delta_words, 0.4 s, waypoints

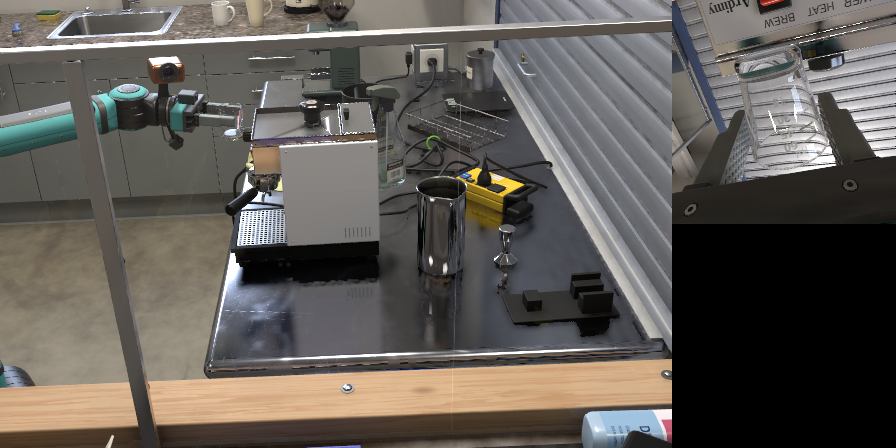R -250 614 1649, 99 9 -11, 11 0 99, 54. Base. Camera 959, -2 47 88, 100 5 0

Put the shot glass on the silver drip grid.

R left 25 down 181 away 17 ccw 5 tipright 1 close 4 B500500500
